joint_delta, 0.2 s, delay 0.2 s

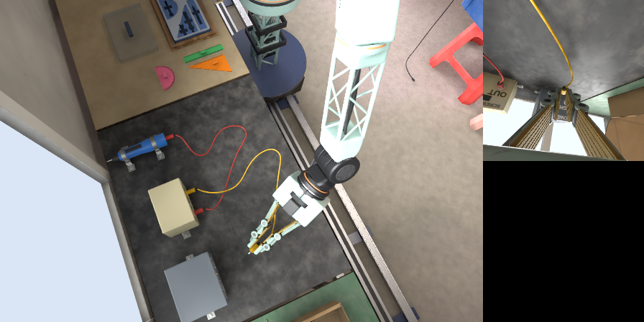R joints 17 68 86 77 -39 -33, 948 -496 74, 27 -72 -64, 94 34 1, 12. Torso joints 224. Camera 1004 -569 1045, -30 13 -94, 40 92 0

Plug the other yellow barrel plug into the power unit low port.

R505562323771395339488
